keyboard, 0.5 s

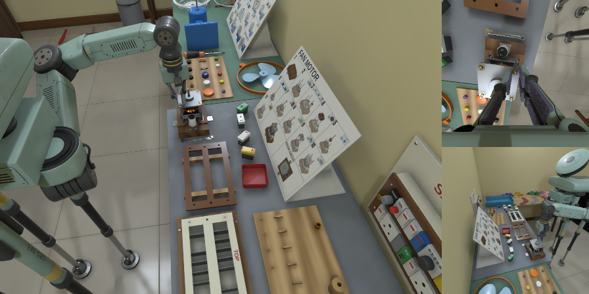R -166 638 780, 0 100 0, -96 0 -28, 14. Base. Camera 770, -3 75 66, 100 4 0

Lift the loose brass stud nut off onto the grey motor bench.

> d6 s2 e61 x8
